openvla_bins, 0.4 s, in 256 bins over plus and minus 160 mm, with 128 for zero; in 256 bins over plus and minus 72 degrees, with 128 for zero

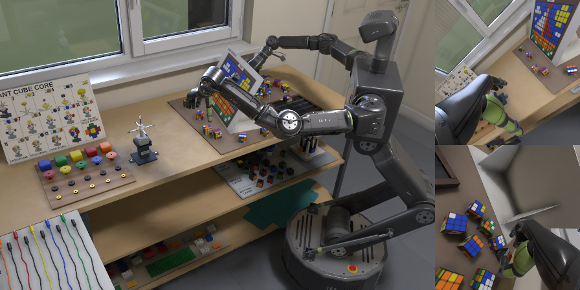R 185 -369 2262, -27 64 72, -67 41 -62, 29, tips 16 17 107, 16 78 107, 6 43 74, -10 40 66, -21 39 59. L -57 -126 1582, -3 81 58, 48 53 -71, 96, tips 15 12 123, 21 -106 124, 4 -106 125, -13 -107 122, -28 -104 102. Base. Camera 1086, 3 -82 -58

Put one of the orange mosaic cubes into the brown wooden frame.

92 126 159 127 153 146 77 128 128 128 128 128 128 128 128 128 128 128 128 128 128 128 128 128 128 128 128 128 255 128 128 128 128 128 128 128 128 128 128 128 128 128 128 128 128 128 128
